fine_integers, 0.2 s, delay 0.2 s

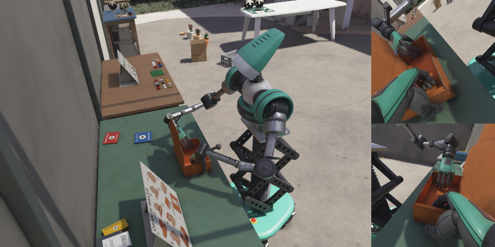R 415 -128 40, -51 14 -85, 7 99 13, 38, tips 15 21 124, 19 75 126, 4 73 125, -12 72 122, -27 76 109. L 408 91 21, -5 5 -100, -8 100 5, 47, tips 16 -15 125, 21 -78 125, 5 -75 126, -13 -78 121, -28 -80 109. Base. Camera 722 1332 1122, -16 -83 -53, -97 24 -8
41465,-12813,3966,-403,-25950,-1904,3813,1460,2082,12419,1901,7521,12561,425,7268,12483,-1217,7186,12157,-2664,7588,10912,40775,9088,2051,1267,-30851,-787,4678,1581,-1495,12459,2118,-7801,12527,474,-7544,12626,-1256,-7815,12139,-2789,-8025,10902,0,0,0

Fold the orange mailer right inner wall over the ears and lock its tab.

41456,-12784,3886,-414,-25918,-1932,4714,1465,1577,12421,2049,7792,12501,428,7744,12494,-1216,7783,12167,-2752,8097,10913,40652,9155,1710,1259,-30743,-944,4221,1481,-1894,12460,2117,-7830,12527,355,-7539,12608,-1252,-7821,12135,-2788,-8031,10900,-14,-5,1
